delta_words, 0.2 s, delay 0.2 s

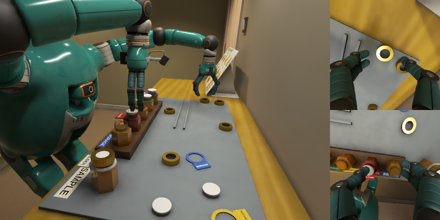R -71 179 539, -1 100 0, 1 0 -100, 68, tips 0 -43 146, 12 42 147, -12 42 147. L 211 269 967, 0 100 0, 98 0 21, 67, tips 0 43 146, 12 -41 147, -12 -42 147. Base. Camera 330, 1 36 93, 100 -2 0

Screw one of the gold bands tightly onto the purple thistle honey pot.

R open 1t500500500i500500500m500500500 L right 1 down 28 away 1 tipaway 0 close 16t500491500i500509500m500508500
